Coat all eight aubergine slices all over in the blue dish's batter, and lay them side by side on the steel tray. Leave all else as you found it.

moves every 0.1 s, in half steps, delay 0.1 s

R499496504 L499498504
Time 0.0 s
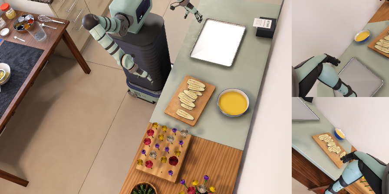C559 R427875486500600500588500453081t513490603i518589604m503590605e368777526 L508839566500600500412500547081t513510603i518411604m503410605e506785650

Lm500501500
R499496502 Li498500500m500516499
L499496502i497500500m500537488
Li496500500m501547468
Li497500500m502536463
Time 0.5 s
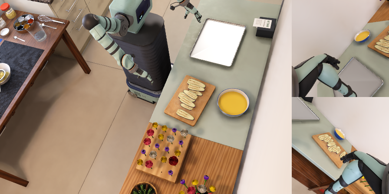C559 R427875486500600500588500453081t513490603i518589604m503590605e368776526 L508838566500600500412500547069t513510603i515411604m504447593e506785650

Lm501516473
Li499500500
Lm500502494
Lm500501496
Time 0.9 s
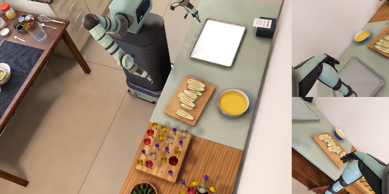C559 R427875486500600500588500453081t513490603i518589604m503590605e368776526 L508838566500600500412500547061t513511603i513411604m505463566e506785650

B501498500
B502492499
R499498502 B504483499
B506474498
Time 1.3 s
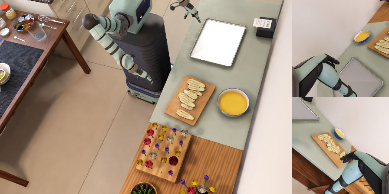C559 R426874484500600500588500453081t513490603i518589604m503590605e367777522 L508838564500600500412500547061t513511603i513411604m505464563e505785646

B509467498
B511460497
B512453497
B513447496
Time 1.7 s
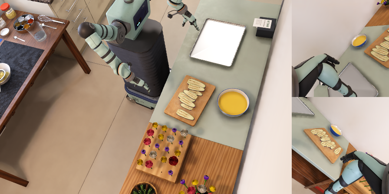C559 R421875465500600500588500452081t513490603i518589604m503590605e362777505 L503839544500600500412500548061t513511603i513411604m505464563e501785627

B514443496
B516439496
B517436496
B517434495
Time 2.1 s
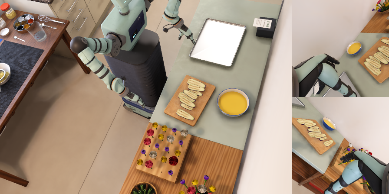C559 R412875439500600500587500451081t513490603i518589604m503590605e354777479 L495838516500600500413500549061t513511603i513411604m505464563e495785600

B516433495
B517433495
B517435496
B516437496
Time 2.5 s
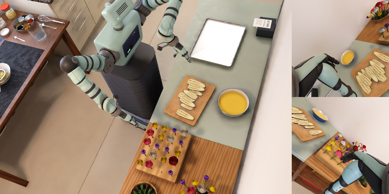C559 R401875408500600500586500450081t513490603i518589604m503590605e344776451 L485838485500600500414500551061t513511603i513411604m505464563e487785569

B515441496
B514445496
B512451496
B511457497
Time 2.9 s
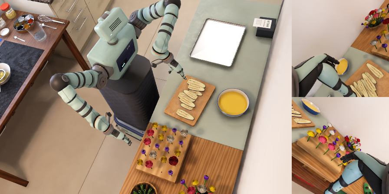C559 R393875384500600501586500449081t513490603i518589604m503590605e336776427 L478839459500600500414500552061t513511603i513411604m505464563e480785544

B510464498
B508471498
B505479498
B503487499
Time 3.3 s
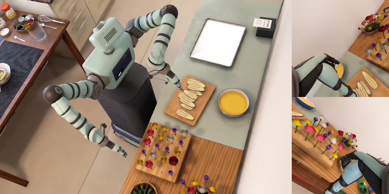C559 R388875370500600501585500448081t513490603i518589604m503590605e331776414 L473839445500600501415500552061t513511603i513411604m505464563e476785530

hold
hold
hold
hold
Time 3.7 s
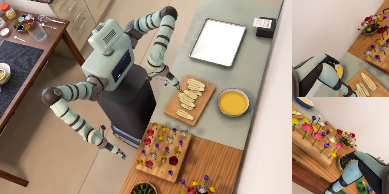C559 R388875370500600500585500448081t513490603i518589604m503590605e331776413 L473838445500600500415500552061t513511603i513411604m505464563e476785529

hold
L497498497
hold
hold
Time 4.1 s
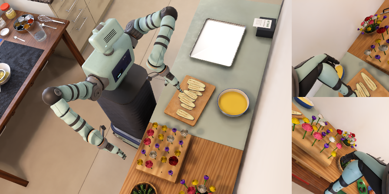C559 R388875369500600501585500448081t513490603i518589604m503590605e331777413 L473839444500600500415500552061t513511603i513411604m505464563e476785528

hold
R499498504 L500498506
R499508502e504512495 L500508503e501508496
R500522500e505526497 L500524500e502520494
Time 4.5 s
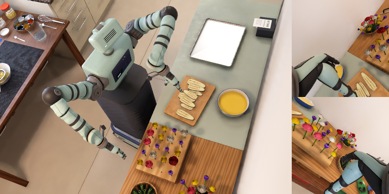C559 R388876370500600500585500448081t513490603i518589604m503590605e331777412 L473839445500600500415500552061t513511603i513411604m505464563e476785528

R502538501502500501500e503540497 L501540498502500501500e505532494
R502548501e497552492 L503550500e508538494
R500548503e494554492 L503548503e510540495
R502538504e496548499 L499540504e510538495
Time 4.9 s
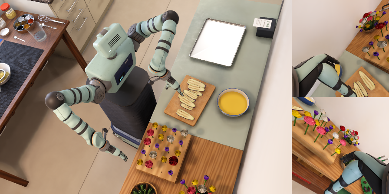C559 R388887369499600501585501448081t513490603i518589604m503590605e330788411 L474851444499600501415499552061t513511603i513411604m505464563e478793527

R499536504e494548500 L498536506e510538495
R496534505e490550502 L499536504e510538495
R499534502e483556501 L497536503e511538493
R500540500502500501500e484560497 L497534503e510540495
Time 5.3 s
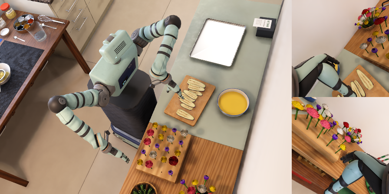C559 R388896370499600501585501448081t513490603i518589604m503590605e327799412 L474860444500600501415499552061t513511603i513411604m505464563e480802526

R504550498502500504500e505556488 L497534503e510540495
R505550497503500505500e515552489 L497528503e508538497
R503536500502500504500e504548498 L498516506e506530500
R502512501e499526502 L495500506498500499500
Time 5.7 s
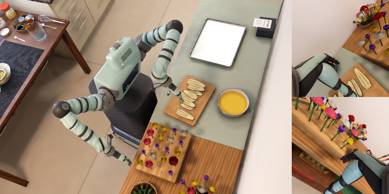C559 R389907369496600503585505448081t513490603i518589604m503590605e328811411 L474867444499600501415499552061t513511603i513411604m505464563e481810526

hold
hold
hold
hold
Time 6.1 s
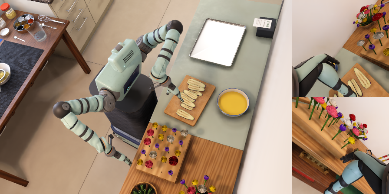C559 R389906369497600503585504448081t513490603i518589604m503590605e327812411 L473866445500600500415500552061t513511603i513411604m505464563e481809526

hold
R500498503 L499500502500500503500
L490504502499500507500
L482508500495502515500e506506502
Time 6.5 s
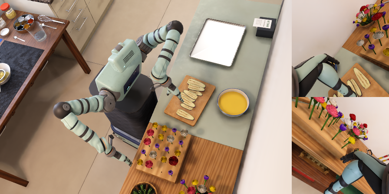C559 R389907369496600503585505448081t513490603i518589604m503590605e328811411 L472866444498600500415498552061t513511603i513411604m505464563e482810526

L473512498493502523500e507506504
L463514497494500532500e513512503
L454514495492500540500e516516506
L446512493487498549500e519520508
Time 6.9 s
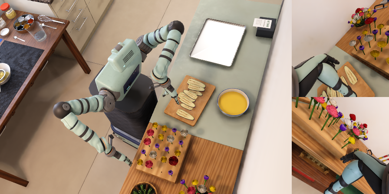C559 R389907369496600503585505448081t513490603i518589604m503590605e328811411 L463870443475597495418481553061t513511603i513411604m505464563e484812527

L434504491485496558500e521522510
L428492489484492568500e523526509
L426476485482486577500e523528509
L427460480481480584500e525530514
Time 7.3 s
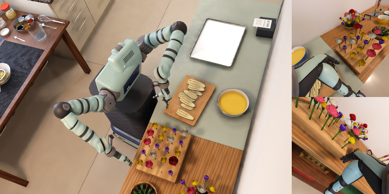C559 R389907369496600503585505448081t513490603i518589604m503590605e328812411 L447868439433572482431450552061t513511603i513411604m505464563e488816529

L437442478480474591500e527534515
L457422474481468599500e528538519
L482406469483460606500e528540519
L513400466485450610500e527540523
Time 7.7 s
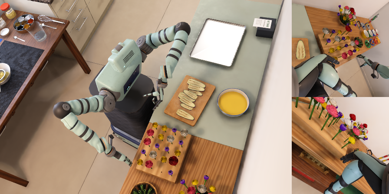C559 R389907369496600503585505448081t513490603i518589604m503590605e328812411 L436850432411507456469418549061t513511603i513411604m505464563e493823533

L550400466489444614500e526542522
L590414469494438615500
L626434479496432615500
L653462494500430613500e522548529
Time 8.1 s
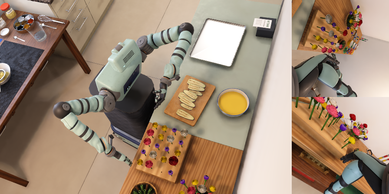C559 R389907369496600503585505448081t513490603i518589604m503590605e328812411 L456830424463445425520416551061t513511603i513411604m505464563e498831539

L670492511506428607500e520546535
L673524532512426600500e517544538
L665550554516428592500e513542543
L648568573521434583500e509540547
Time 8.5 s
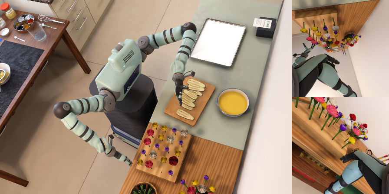C559 R389907369496600503585505448081t513490603i518589604m503590605e328812411 L496834429548456424546438564061t513511603i513411604m505464563e501840548

L626580589527440576500e506536552
L599588600531448571500e501534554
L571590605532456567500e497528553
L544586609534462565500e493520552
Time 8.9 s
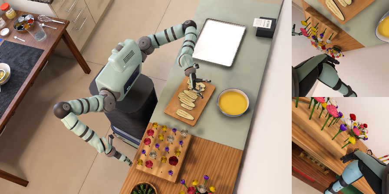C559 R389907369496600503585505448081t513490603i518589604m503590605e327812411 L519855450584508447550450571061t513511603i513411604m505464563e502847561

L520584606534466568500e492520546
L501574601528468572500e491516542
L486564593519462579500e488508542
L478550581510448590500e488502532
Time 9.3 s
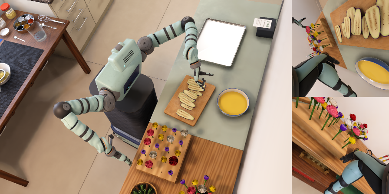C559 R389907369496600503585505448081t513490603i518589604m503590605e328812411 L520874473575562475555464575061t513511603i513411604m505464563e499850571

L478532560500438589500e491500523
L482518537495438577500
L487508521495442564500
L491500511496448551500
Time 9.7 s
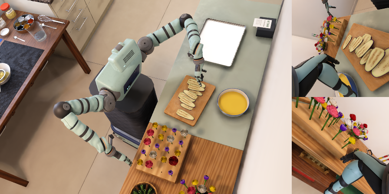C559 R389907369496600503585505448081t513490603i518589604m503590605e328812411 L515881483532595498528492596061t513511603i513411604m505464563e497849576

L495498506495456543500
L496496505496464536500
L497496503496472526500
L497496503499480517500
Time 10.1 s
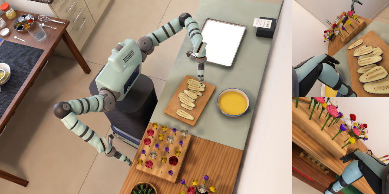C559 R389907369496600503585505448081t513490603i518589604m503590605e328812411 L514881484505600500501500600061t513511603i513411604m505464563e496849577

L497496503498488512500
L499496502499494504500
hold
hold
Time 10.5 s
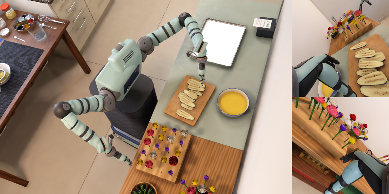C559 R389907369496600503585505448081t513490603i518589604m503590605e328812411 L513881484500600500495500600061t513511603i513411604m505464563e496848577

hold
hold
L497496503
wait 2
L492512503500508500500t500499500i500501500
L485532505500516500500t500494501i500506501
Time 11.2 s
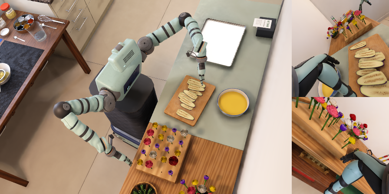C559 R389907369496600503585505448081t513490603i518589604m503590605e328812411 L513881484500600500496500600061t513511603i513411604m505464563e496849577

L481546507500522500500t500491499i500511497
L479554509500524500500t500488495i500515490
L478556507500526500500t500487489i500510491
L478556507500526500500t500485497i500507501m500500498
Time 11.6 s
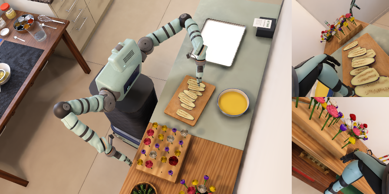C559 R389907369496600503585505448081t513490603i518589604m503590605e328812411 L509892485500600500512500599041t513499601i513427599m505464563e496854579

L477556509500526500500t500500498i500499498m500500499
L477556509500526500500t500499497i500501498
L482546506500522500500t500490496i501512495m500500499
L486532504500516500500t500503498i500499498m500500501
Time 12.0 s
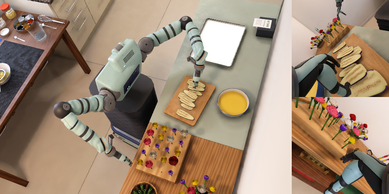C559 R389907369496600503585505448081t513490603i518589604m503590605e328812411 L505905487500600500532500595033t513492596i513429596m505464562e497861579

L492516503t500501500i500500499
L496504502500502500500t501493499i501507497m501500499
Lt500501499i500499500m500499500
L499496502t500494499i500505498m500500498
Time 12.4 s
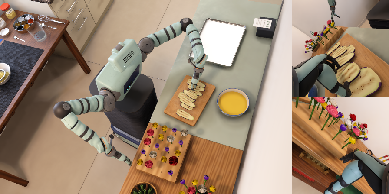C559 R389907369496600503585505448081t513490603i518589604m503590605e328812411 L503908487500600500537500593024t513487595i514436594m505464562e497862579

Lt500505496i499493498m500500501
Lt499505497i499494499
hold
L499500502
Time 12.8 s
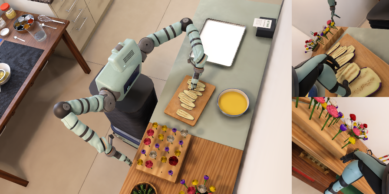C559 R389907369496600503585505448081t513490603i518589604m503590605e328812411 L503908487500600500537500593031t513490592i513431593m505464562e497862579

L500512503t500501500
L500522503
L500528503
L499526502
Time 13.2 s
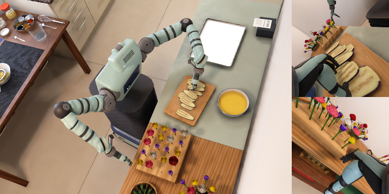C559 R389907369496600503585505448081t513490603i518589604m503590605e328812411 L504912487500600500537500593033t513492592i513429593m505464562e497864579

L500514500
L499504502
hold
hold
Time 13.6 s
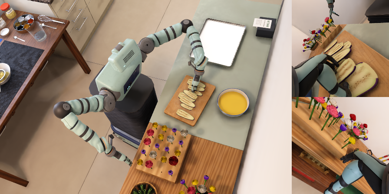C559 R389907369496600503585505448081t513490603i518589604m503590605e328812411 L504915487500600500537500593033t513492592i512429593m505464562e497865579

Lt500498499i500503499
Lt501495499i501505499
Li501505499
hold
Lt500496499i500505499
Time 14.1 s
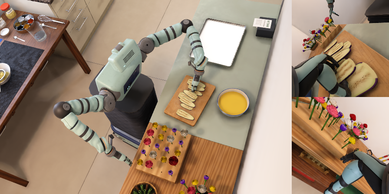C559 R389907369496600503585505448081t513490603i518589604m503590605e328812411 L504915487500600500537500593027t513488591i513434592m505464562e497865579

Lt500495500i500505500
Lt500496500i500505500
Lt500501500i500501500
Lt500498499i500503499m500500498
Lm500500497
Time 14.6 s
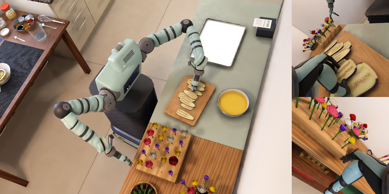C559 R389907369496600503585505448081t513490603i518589604m503590605e328812411 L504915487500600500537500593023t513486591i513437592m505464562e497865579

L499496502t501496499i501504499
L499488502m500500497
L501478498499498502500i501504499m500500497
L520470486499490502500t500496499i500504499
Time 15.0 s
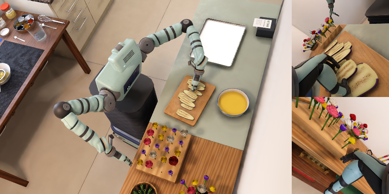C559 R389907369496600503585505448081t513490603i518589604m503590605e328812411 L504914487500600500536500593022t514485590i514438591m505464559e497865579

L542464473500480500500m500500497
L558460463500472500500i500505499
L567460455500468500500e518484455
L573466452500464500500m500499498
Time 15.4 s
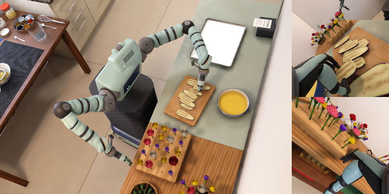C559 R389907369496600503585505448081t513490603i518589604m503590605e328812411 L516906479499600500518500598021t514484590i514438592m505464555e501862571

L574474450500464497500
L576484451500464497500
L577492450498462499500
L578498448498460499500
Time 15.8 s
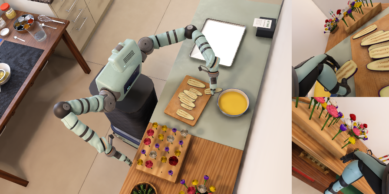C559 R389907369496600503585505448081t513490603i518589604m503590605e327812411 L533902468498600500490500599022t514484590i514438592m505463554e504861558

L578498448500462497500
L580496450500462497500
L577496450498462496500
L565498458498468496500
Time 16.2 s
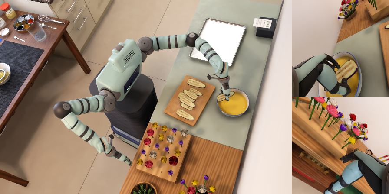C559 R389907369496600503585505448081t513490603i518589604m503590605e327812411 L551902456498600500462499593022t514484590i514438592m505463554e505862540

L547498469500476497500
L524496484500486497500
hold
R497496503
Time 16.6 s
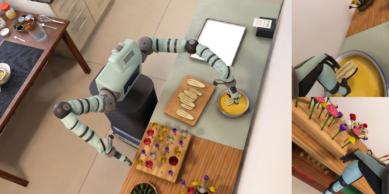C559 R389907369496600503585505448081t513490603i518589604m503590605e327812411 L557902451499600500452500588022t514484590i514438592m505463554e504862532

L499498504
L499502504
L499524502
L497548500
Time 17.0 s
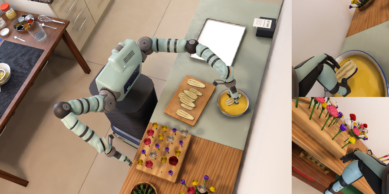C559 R389907369496600503585505448081t513490603i518589604m503590605e327812411 L557905452500600500452500588022t514484590i514438592m505463554e504863532

L499560502e497528492
L499558502e497526492
L499544502
L499528502
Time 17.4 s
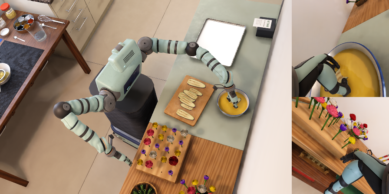C559 R389907369496600503585505448081t513490603i518589604m503590605e327812411 L557917451500600500452500588022t514484590i514438592m505463554e503869531

hold
L497498503
L497494503
L497492503
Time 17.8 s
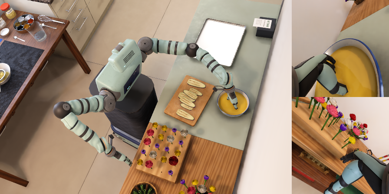C559 R389907369496600503585505448081t513490603i518589604m503590605e327812411 L557919451500600500452500588022t514484590i514438592m505463554e503869531

hold
L499492502
hold
L497492503
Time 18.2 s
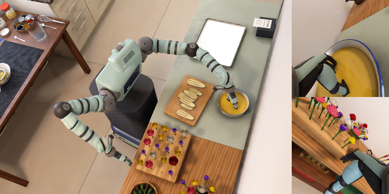C559 R389907369496600503585505448081t513490603i518589604m503590605e327812411 L558918451500600500452500588022t514484590i514438592m505463554e503869531

hold
L497494503
L497494503
L499492502
